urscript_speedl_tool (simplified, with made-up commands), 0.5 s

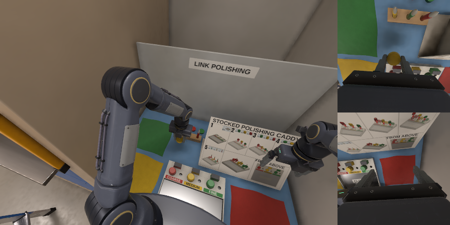R 430 534 208, 0 100 1, 95 0 -32, 110. L 60 650 413, 0 100 0, 95 0 -32, 38. Base. Camera 787, 0 73 69, 100 0 0

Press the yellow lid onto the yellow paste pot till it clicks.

right: speedl(in_tool([0.000, 0.000, 0.000, 0.00, 0.00, 0.00]), a=5)
right: rq_move(0)
left: speedl(in_tool([-0.149, 0.109, 0.023, 0.01, 0.00, 0.00]), a=5)
left: rq_move(254)
set_base([0.000, 0.000, 0.000])
